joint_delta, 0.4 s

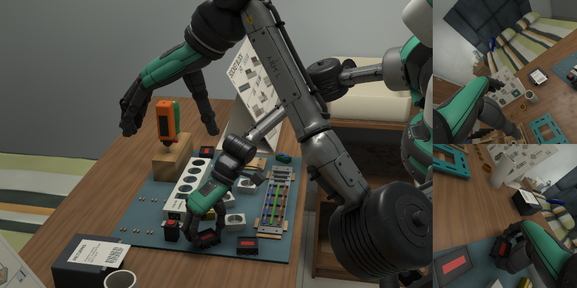R joints 74 31 -92 88 59 -42 23, 533 -7 31, 0 0 -100, 73 69 1, 44, tips 15 17 124, 24 76 125, 6 76 125, -10 40 61, -21 40 55. L joints 94 57 -44 98 72 -105 31, 496 299 462, 0 -1 -100, -100 0 0, 96, tips 15 12 123, 21 -106 124, 4 -106 125, -13 -107 122, -28 -104 102. Torso joints 299. Base. Camera 287 948 775, 20 -87 -45, -98 -20 -3

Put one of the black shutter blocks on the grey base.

R504502502505503495500485t502529493i499484497m499485496r500501496l500501497 B500500500
